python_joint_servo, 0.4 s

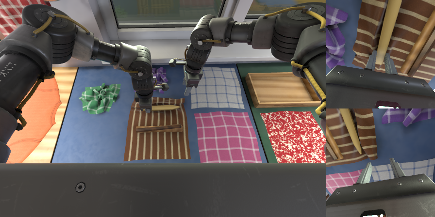R joints 83 13 -110 76 -64 4 62, 552 -108 858, -6 10 -99, 100 4 -5, 51. L joints 83 5 -122 88 -57 -6 86, 475 71 809, 0 0 -100, -100 -4 0, 23. Torso joints 799. Base. Head 0 62. Camera 115 0 1476, 47 0 -88, 0 -100 0
right.servo_j([1.455, 0.221, -1.917, 1.322, -1.115, 0.075, 1.082])
right.gripper.move(0.051)
left.servo_j([1.450, 0.083, -2.128, 1.542, -0.997, -0.106, 1.502])
left.gripper.move(0.023)
torso.move(0.799)
base.move(0.000, 0.000, 0.000)
head.move(-0.001, 1.081)

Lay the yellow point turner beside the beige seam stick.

left.servo_j([1.455, 0.109, -2.128, 1.592, -1.000, -0.127, 1.508])
left.gripper.move(0.021)
head.move(-0.004, 1.082)
